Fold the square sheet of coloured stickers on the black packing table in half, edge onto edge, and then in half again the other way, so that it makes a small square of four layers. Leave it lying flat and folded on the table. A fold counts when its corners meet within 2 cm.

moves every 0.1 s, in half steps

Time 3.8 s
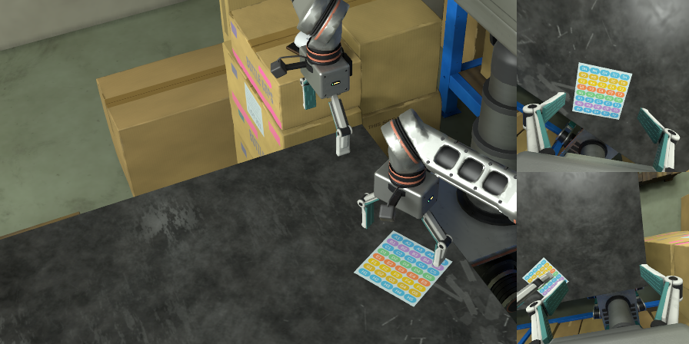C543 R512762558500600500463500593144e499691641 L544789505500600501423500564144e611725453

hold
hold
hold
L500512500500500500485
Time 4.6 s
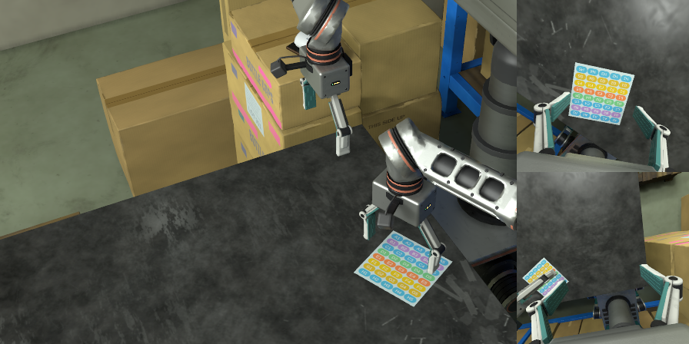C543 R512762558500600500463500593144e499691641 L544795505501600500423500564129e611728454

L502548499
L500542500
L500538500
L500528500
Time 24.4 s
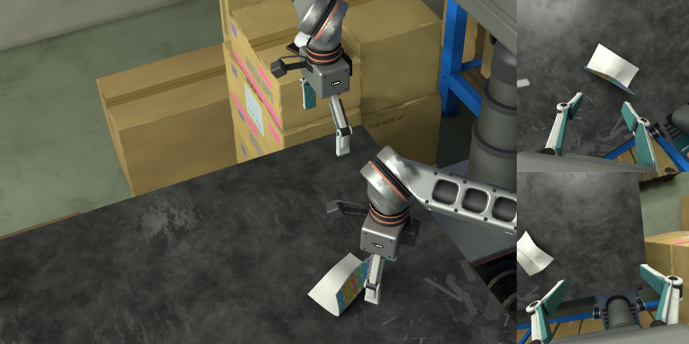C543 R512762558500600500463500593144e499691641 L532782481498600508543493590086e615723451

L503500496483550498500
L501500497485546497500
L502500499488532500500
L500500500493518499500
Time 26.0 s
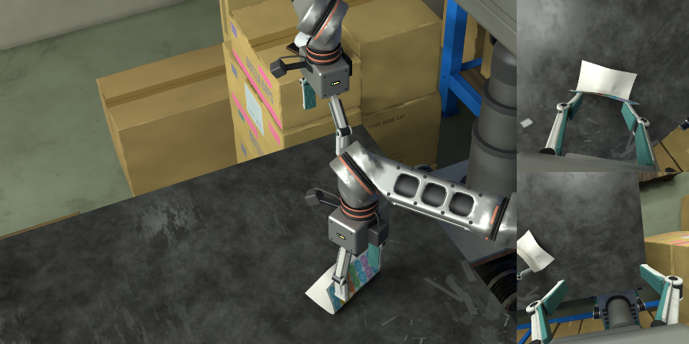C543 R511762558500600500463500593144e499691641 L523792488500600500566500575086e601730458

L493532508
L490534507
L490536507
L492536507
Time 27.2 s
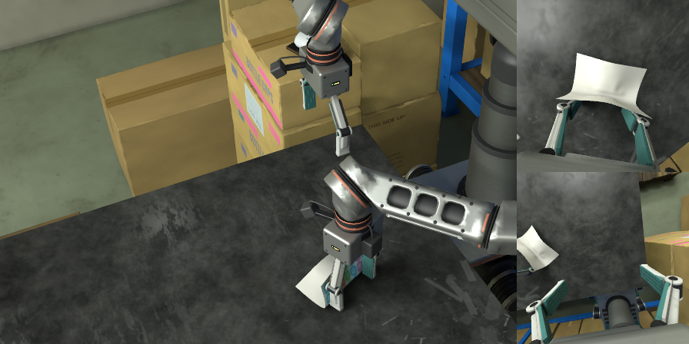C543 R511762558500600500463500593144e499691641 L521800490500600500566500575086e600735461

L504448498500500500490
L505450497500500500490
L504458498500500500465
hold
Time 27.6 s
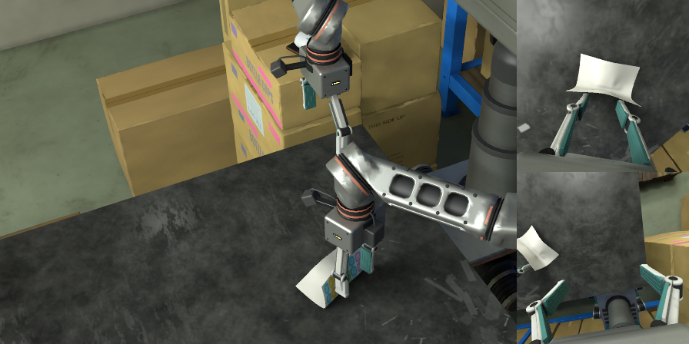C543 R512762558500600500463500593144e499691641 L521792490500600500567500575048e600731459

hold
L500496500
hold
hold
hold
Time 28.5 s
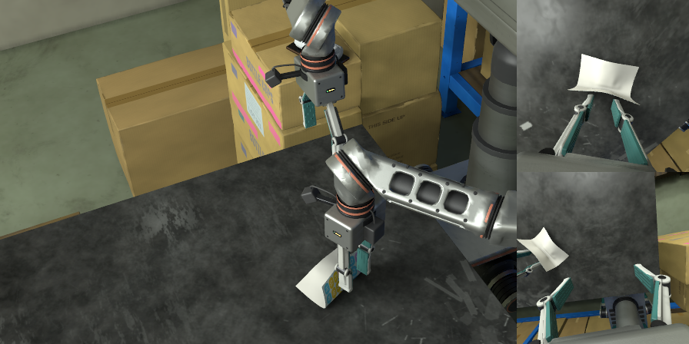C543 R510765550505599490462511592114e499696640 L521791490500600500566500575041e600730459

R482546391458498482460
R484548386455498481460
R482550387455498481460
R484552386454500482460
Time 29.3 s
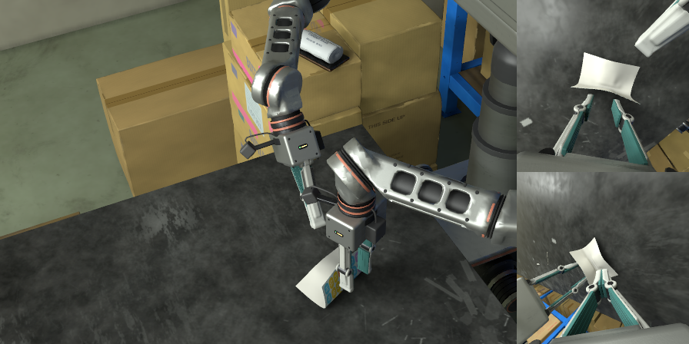C543 R505783514525580446468559574000e505726632 L522790489500600500564500577050e600729458

R501566413459500484500 L503488496500498500540
R503562435466500487500 L500490500500500500524
R507560458477500492500 L496490502
R505558477 L496490505
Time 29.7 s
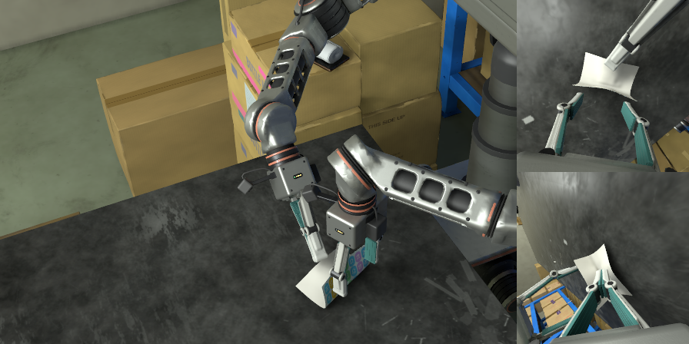C543 R505793503531568433472573562000e513739626 L522788489500600500564500577085e600729458

R505554488 L496492505
R503548496 L496496505
R502534499 L495498503
hold
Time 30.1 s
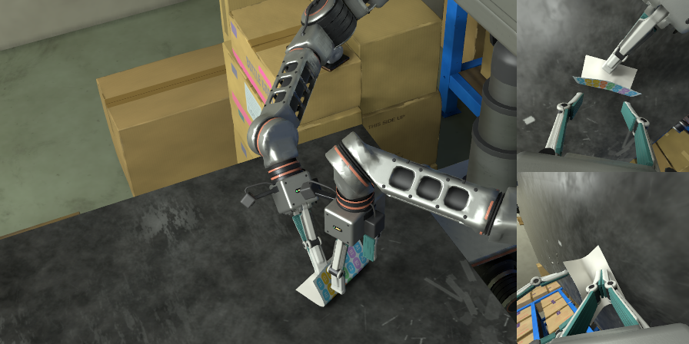C543 R506800502531567432473574561000e517743624 L521787490500600500564500577085e599728459

hold
hold
hold
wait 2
L492508511500506500500
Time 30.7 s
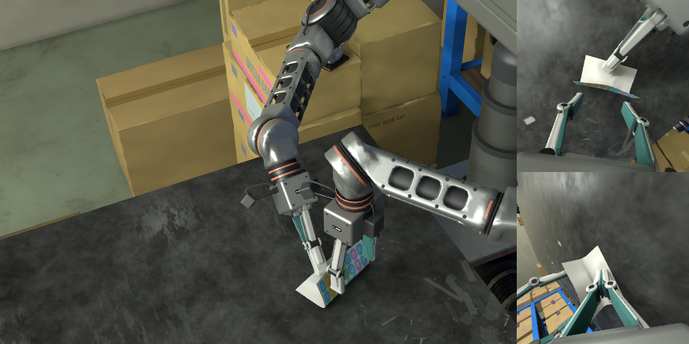C543 R506801502530567432473574561000e517743624 L521787490500600500564500577085e599728459

L485516522500512500500
L479526525500512500500
L480532522
L483532514
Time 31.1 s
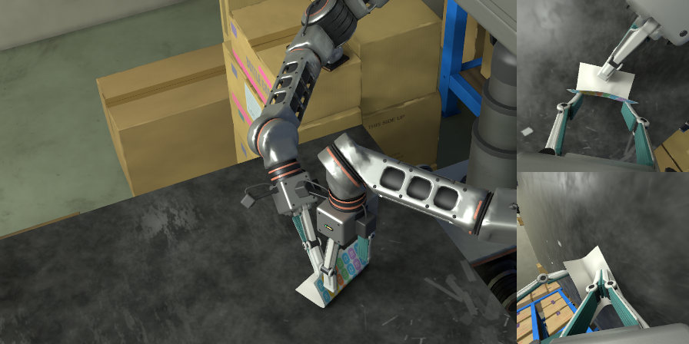C543 R506801502530567432473574561000e517743624 L518791493500600500568500573085e596731461

L488532511
R498496501 L490526507
R495488507 L494522506
R485478531 L494520506
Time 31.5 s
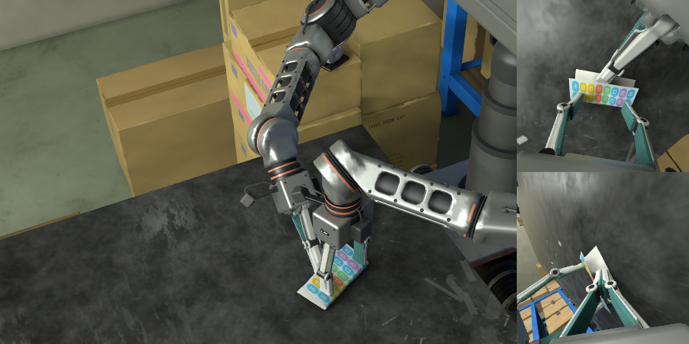C543 R505800503530567432473574561000e516743624 L516796495500600500568500573085e594733463

R472470561501500502500 L494524506
R461464592513500507500 L494526506
R457456610525500512500 L496528505
R463444616535500515500 L498524501
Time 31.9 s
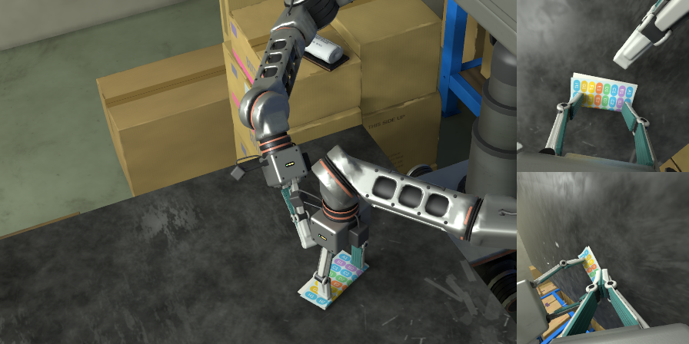C543 R499794517527573437470568567000e508740637 L515800495500600500568500573085e594735464

R471434618541500516500 L500520500
R482424617544498517500 L500514500
R489418610542498518500 L500510500
R498424592538500516500 L502498499
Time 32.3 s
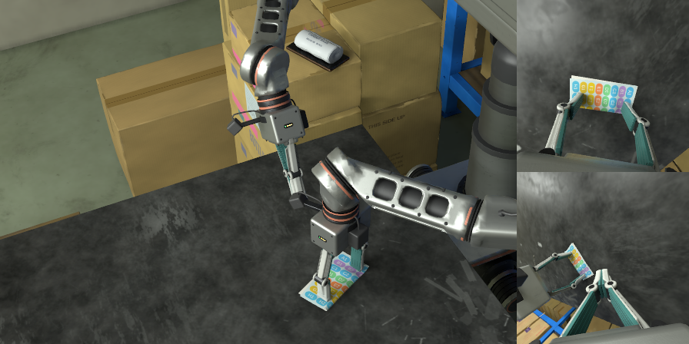C543 R497781536519588455464548580000e499724647 L515801495500600500568500573085e594736465

R502438572529500512500 L503484501500500500490
R502460545520500507500 L504466498500500500490
L504450498500500500490
L503450496500500500490
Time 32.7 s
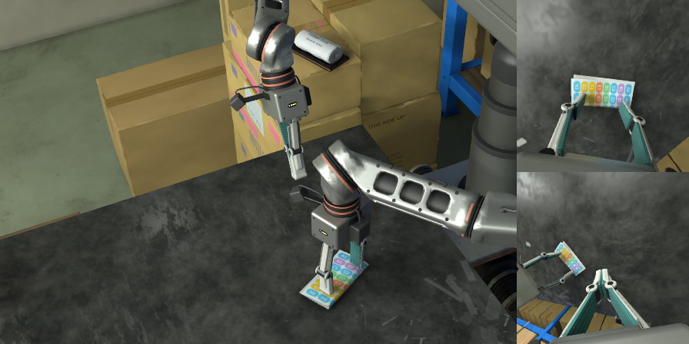C543 R497775543515592465462538585000e496713650 L516795495500600500568501573071e594734464

L504460498502500499465
L501474497
hold
hold
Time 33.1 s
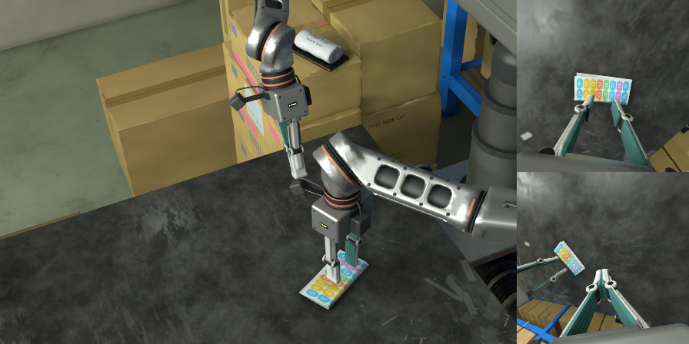C543 R497775543515593465462538585000e496713650 L516791495500600500568500573040e594731462

hold
hold
L503520494500488500500
L507538487500478500500
L508552486500478500500
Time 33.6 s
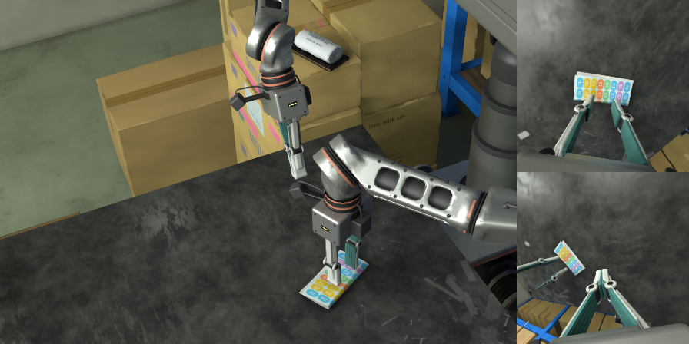C543 R497775543515593465462538585000e496712650 L516793494500600500564500577040e594732462

L506550490
L503538496
L500524500498500501495
L500514500
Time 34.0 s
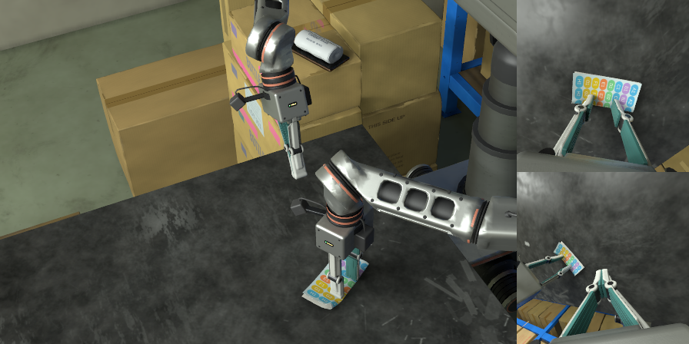C543 R497775543515593465462538585000e496712650 L517800493500600500560500580038e596735463

L500508500500500500500
hold
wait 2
L500504500
L502492499
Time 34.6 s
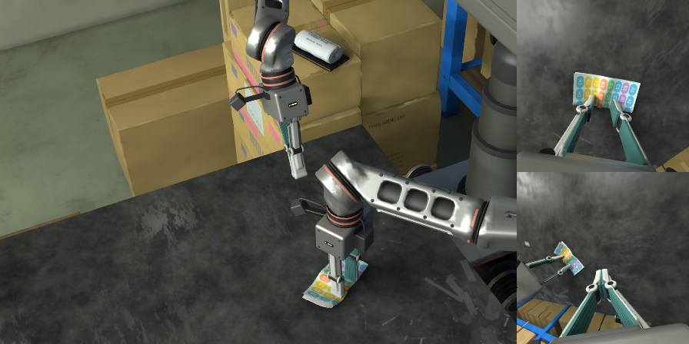C543 R497775543515593465462538585000e496713650 L517800493500600500560500580035e596735463

L502478499
L500462500
L498454501500500500540
L494462506500500500540
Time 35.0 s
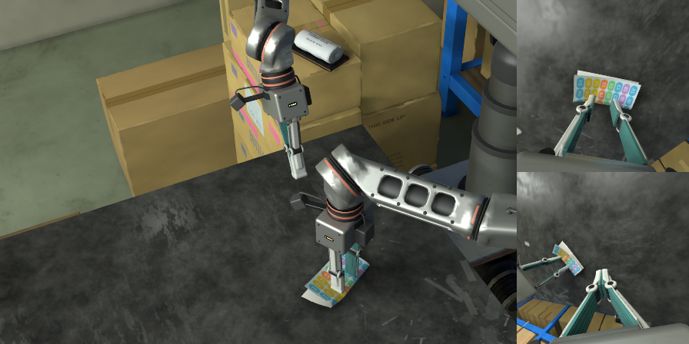C543 R497775543515593465462538585000e496713650 L517795493500600500560500580035e596732462

L487474509500500500540
L483492514499500498540
L482502512500500500540
L485508510500500500540
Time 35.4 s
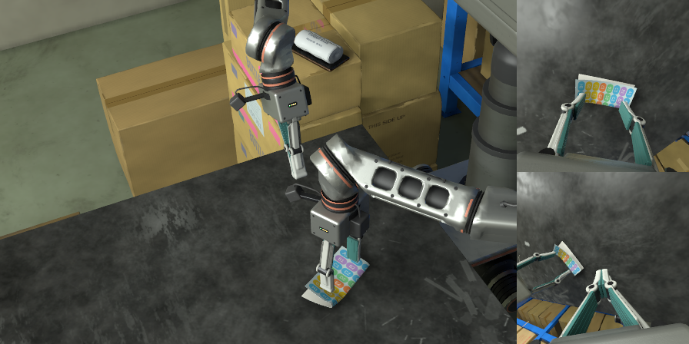C543 R497775543515593465462538585000e496712650 L515793495500600500560500580080e593731463

L489508506
hold
hold
hold
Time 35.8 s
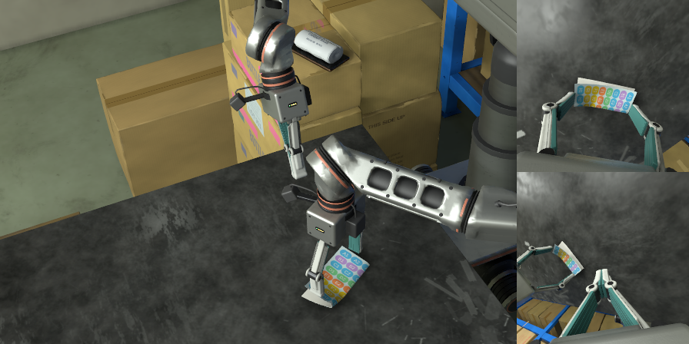C543 R497775543515593465462538585000e496712650 L513794495500600500560500580115e592731464

hold
L507494496500502500465
L514490492500502500460
L518492488500502500460
L520502487500500500460
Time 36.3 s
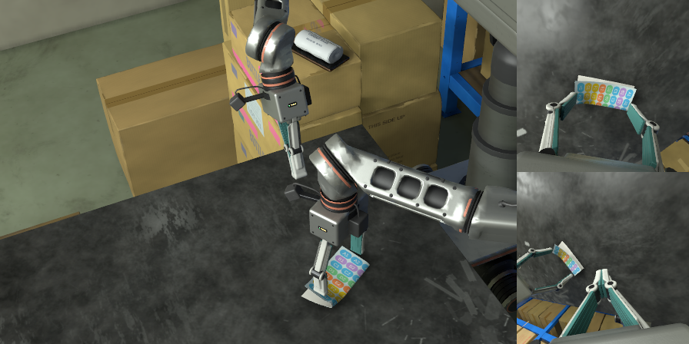C543 R497775543515593465462538585000e496713650 L515792495500600500560500580098e593731463

L517516489500500500460e519516497
L511528492500500500466
L506534494
L504538498
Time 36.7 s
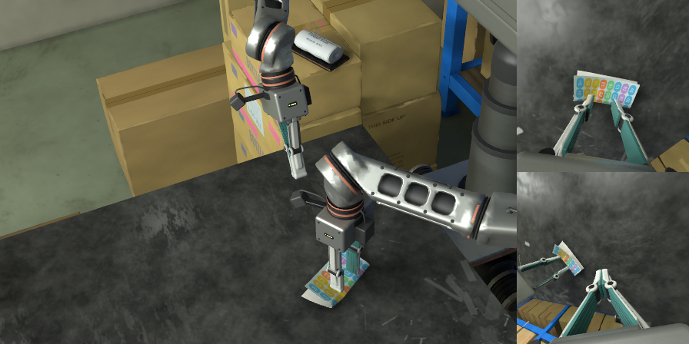C543 R497775543515593465462538585000e496712650 L517796493500600500560500580040e596733462

L500534500
L500528500
hold
hold
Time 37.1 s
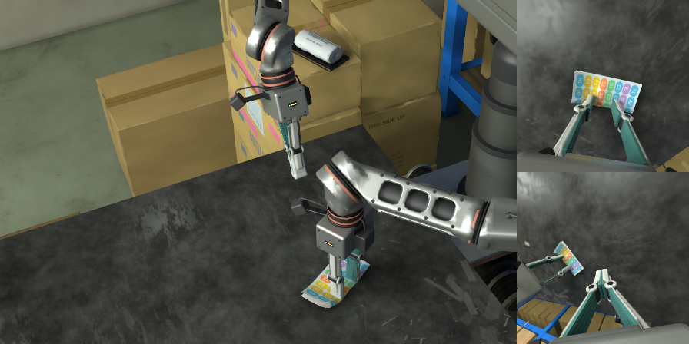C543 R497775543515593465462538585000e496712650 L517800493500600500560500580040e596736463

hold
L500510500500500500493
hold
L500508500
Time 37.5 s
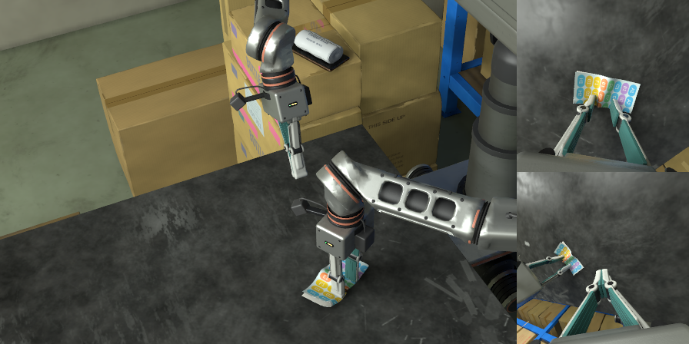C543 R497775543515593465462538585000e496712650 L517800493499600500560500580033e596736463

L502508499
L502510499
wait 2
L502494499
L502478499
L500462500
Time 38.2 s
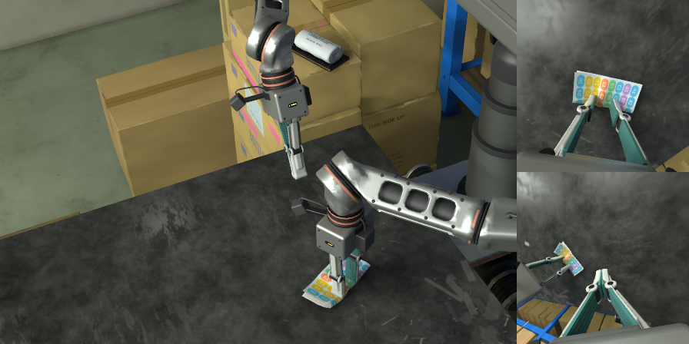C543 R497775543515593466462538585000e496712650 L517799493500600500560500580033e596735463

L499452503500500500540
L492458507499500498540
L487470509499500498540
L482488512500500500540
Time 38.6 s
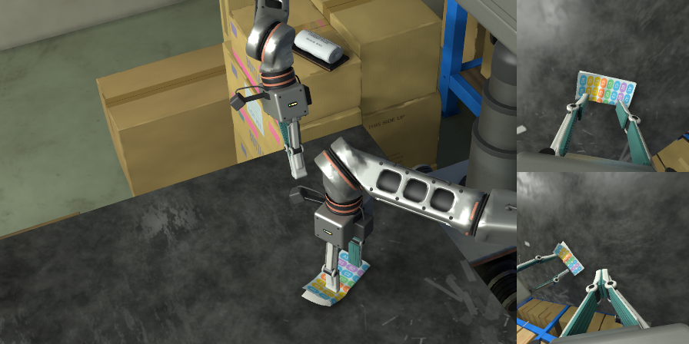C543 R497775543515593465462538585000e496712650 L516792494500600500560500580073e594731462

L484502513500500500540
L487508509500500500527
L492508507
L495504503
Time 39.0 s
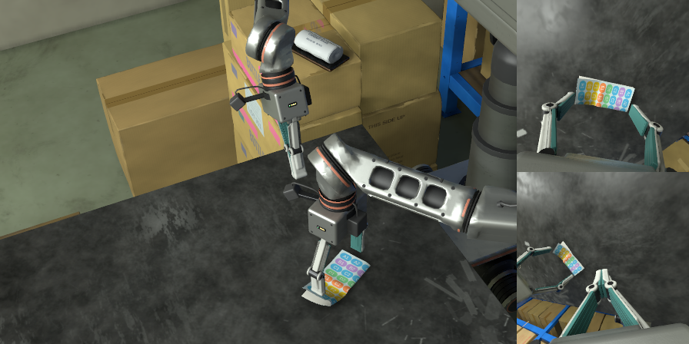C543 R497775543515593465462538585000e496712650 L514793495500600500560500580116e592732464

hold
hold
hold
L498512501500502500503
L496524502500504500503
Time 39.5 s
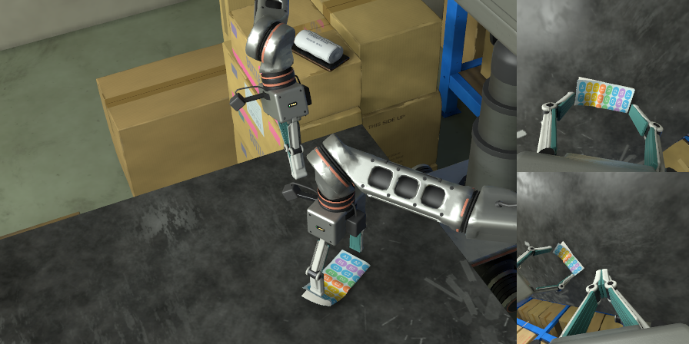C543 R497775543515593465462538585000e496712650 L514793496500600500560500580116e592732464

L496534502500504500503
L496538500
L497538499
L499534498
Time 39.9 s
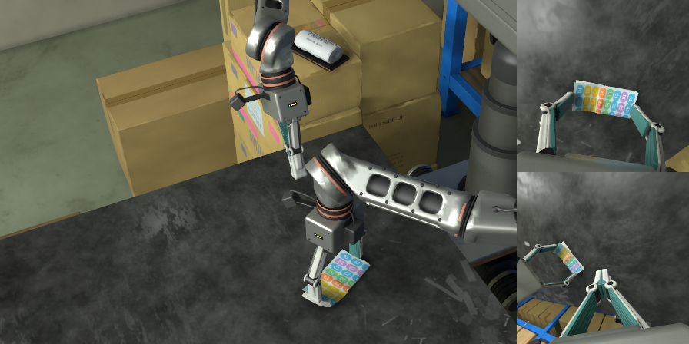C543 R497775543515593465462538585000e496712650 L513799496500600500562500579119e592735466

L500528500
L500520500500500500497
L500512500
hold
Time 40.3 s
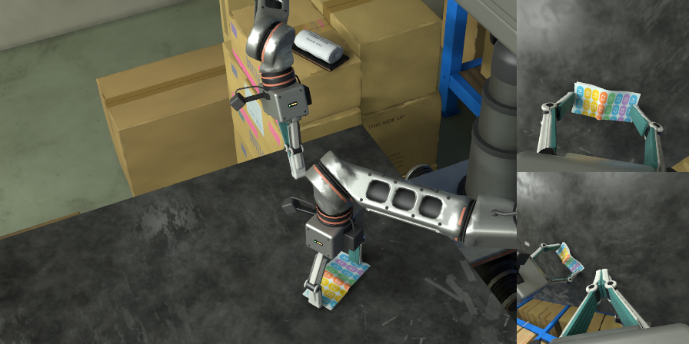C543 R497775543515593465462538585000e496712650 L513802496500600500562500579116e592737466

L502506499500500500496
hold
hold
hold
L502506499498500501495
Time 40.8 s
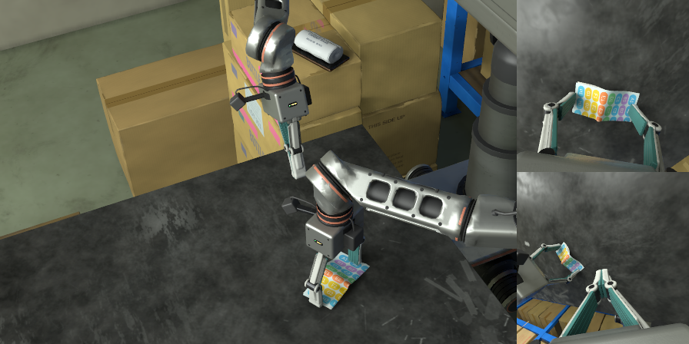C543 R497775543515593465462538585000e496712650 L513802496500600500562500579113e592737466

hold
L502506499
hold
hold
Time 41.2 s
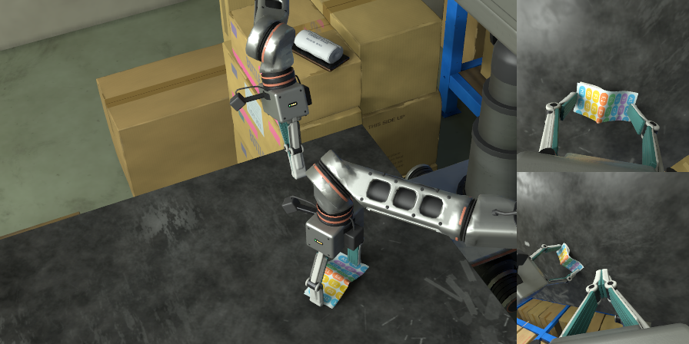C543 R497775543515593465462538585000e496712650 L513802496500600500562500579108e592737466

L502506499500500500509
hold
hold
hold
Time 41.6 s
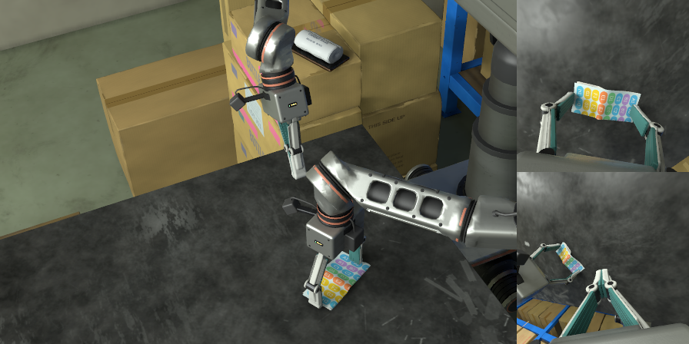C543 R497775543515593465462538585000e496712650 L513802496500600501562500579118e592737466

L500500500
L500488500
L502472499
L504458498
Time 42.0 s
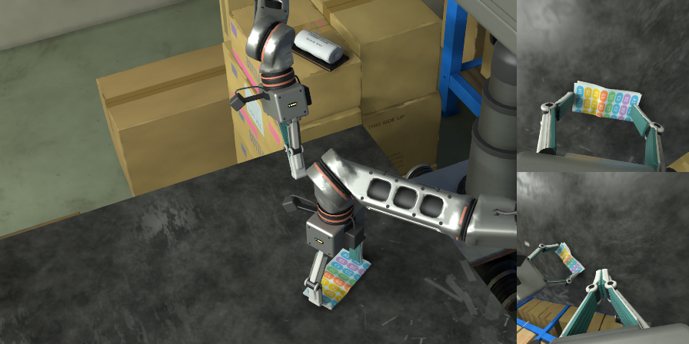C543 R497775543515593465462538585000e496712650 L513800496500600501562500579118e592736466

L507450496498500501490
L511452494500500500463
L512458493499500498460
L512472493499500498460
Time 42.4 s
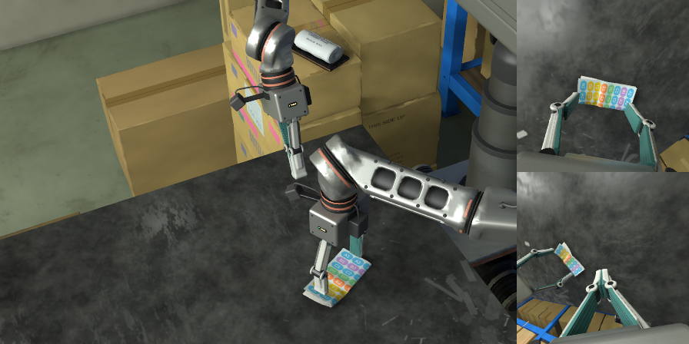C543 R497775543515593465462538585000e496712650 L515792495500600500562500579087e593732464

L512486493499500498460
L511500492500500500460
L510508493500500500460
L506512494
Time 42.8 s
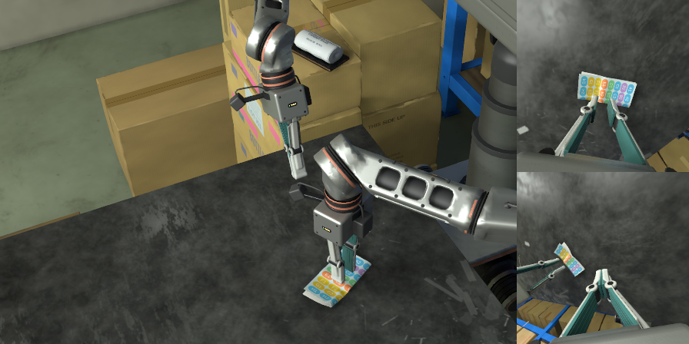C543 R497775543515593465462538585000e496712650 L517792494500600500562500579023e594731462

L503510496
hold
L502504499
hold
hold
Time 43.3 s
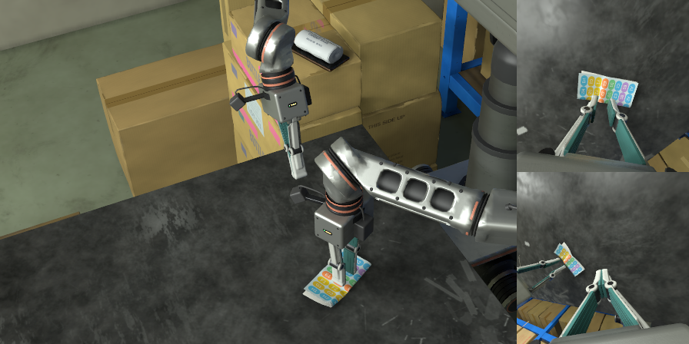C543 R497775543515593465462538585000e496712650 L517793493500600500562500579023e595731462

hold
L505514502
L509528504
L509536504
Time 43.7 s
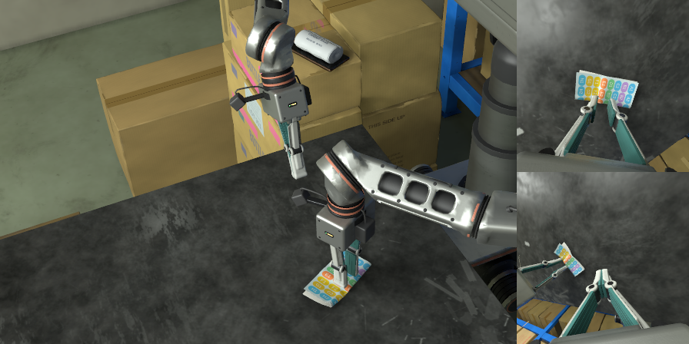C543 R497775543515593465462538585000e496712650 L518796494500600500562500579023e596732462

L504536503
L501532502
L501526502
L500516500
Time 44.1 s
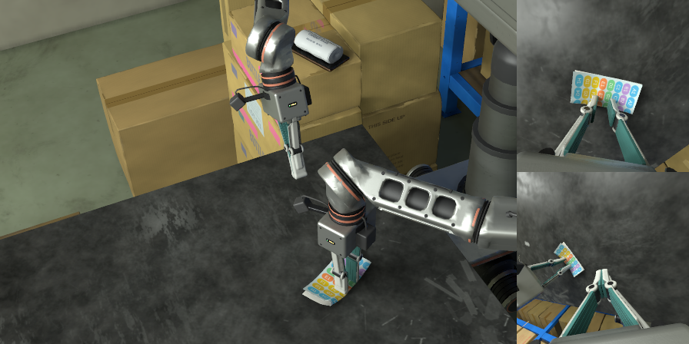C543 R497775543515593465462538585000e496712650 L518800494500600500562500579023e596735463

hold
hold
L500510500500500500495
hold
L502510499500500500495
